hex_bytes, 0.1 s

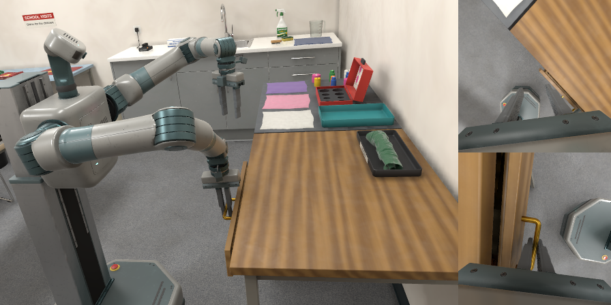R -76 775 1156, 6 100 -1, -99 6 12, 12. L -36 494 1438, 0 100 1, 73 0 -68, 60. Base. Camera 1497, -4 42 91, 100 9 0

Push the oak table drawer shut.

8007CF804800800800FFF80080080080080080088E800800800
